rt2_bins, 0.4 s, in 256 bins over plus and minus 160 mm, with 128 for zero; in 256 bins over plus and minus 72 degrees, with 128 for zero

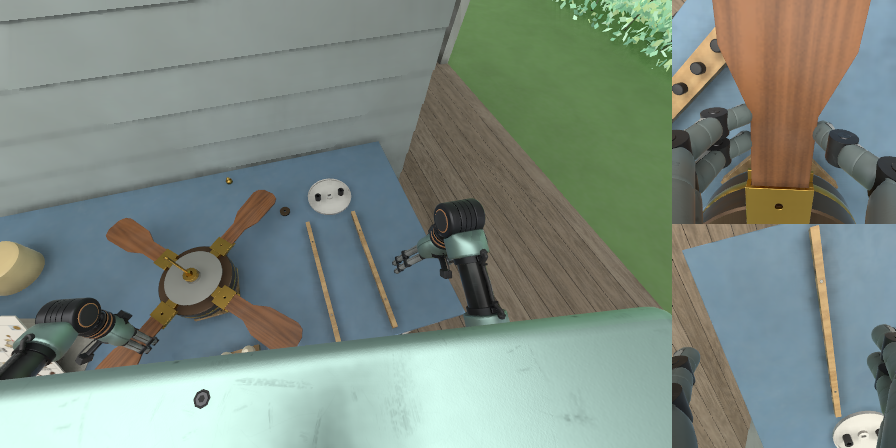R 358 -270 247, 0 0 -100, 0 100 0, 126, tips 0 -75 146, 12 74 147, -12 74 147. L 267 513 137, -4 2 -100, 58 81 -1, 43, tips 0 30 145, 12 -30 146, -12 -30 146. Base. Camera 118 -6 917, 50 -5 -87, -10 -99 0

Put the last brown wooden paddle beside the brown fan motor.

0 128 128 128 128 128 128 0 128 128 128 128 128 128 128 128 128 128 128 128 128 128 128 165 128 150 135 128 110 133 128 111 132 128 128 128
